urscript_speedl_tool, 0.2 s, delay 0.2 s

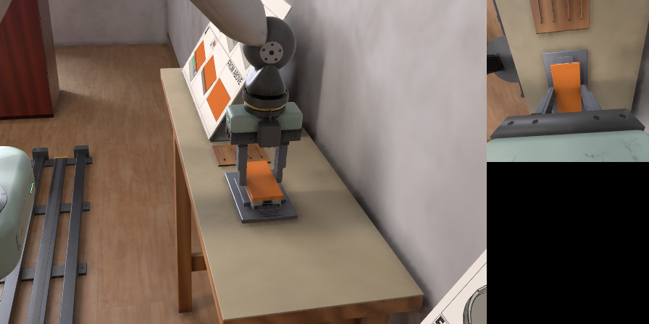R 45 449 787, 0 100 4, 98 -1 21, 50. Camera 490, 2 47 88, 100 -4 0

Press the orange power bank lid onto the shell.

speedl(in_tool([0.004, 0.001, 0.004, 0.03, -0.09, 0.00]), a=5)
rq_move(161)
